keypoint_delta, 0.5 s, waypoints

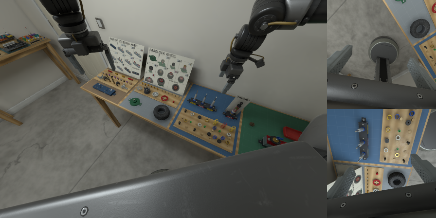R 301 373 431, 2 100 6, -18 6 -98, 110. L -264 262 384, 0 100 0, 98 0 20, 110. Base. Camera 722, 0 81 58, 100 0 0

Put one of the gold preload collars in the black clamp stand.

R531520468405497490598501531 L500500500 B500500500
